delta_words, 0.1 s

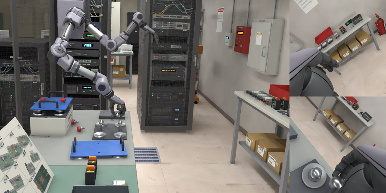R -148 573 1889, 0 100 1, 92 0 40, 24, tips 15 27 124, 22 66 125, 5 66 126, -12 43 56, -28 40 51. L 50 162 2586, 0 100 0, -99 0 -14, 96, tips 15 12 123, 26 -105 124, 5 -106 125, -16 -106 122, -40 -102 103. Base. Camera 668, 1 23 97, 100 -4 0

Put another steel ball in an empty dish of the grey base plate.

R right 11 near 54 cw 6 close 15t504530489i499483494m500483493r500500500l500500500 L right 0 B500500500
